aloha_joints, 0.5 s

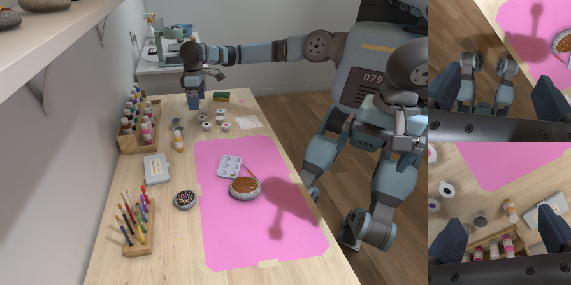R joints 17 75 -1 108 86 -104 80, 476 -571 975, 7 12 -99, 86 49 12, 94. L joints 104 14 -87 85 -77 97 -108, 590 -7 1090, 0 0 -100, 0 -100 0, 94. Torso joints 195. Camera 1045 -39 1397, -61 -49 -63, -61 79 -3
[1.809, 0.238, -1.521, 1.481, -1.349, 1.695, -1.877, 1.00, 0.288, 1.315, -0.010, 1.881, 1.506, -1.811, 1.394, 1.00, 0.195]

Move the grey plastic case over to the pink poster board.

[1.809, 0.238, -1.520, 1.481, -1.348, 1.696, -1.877, 1.00, 0.463, 1.292, -0.206, 1.822, 1.456, -1.785, 1.506, 1.00, 0.195]
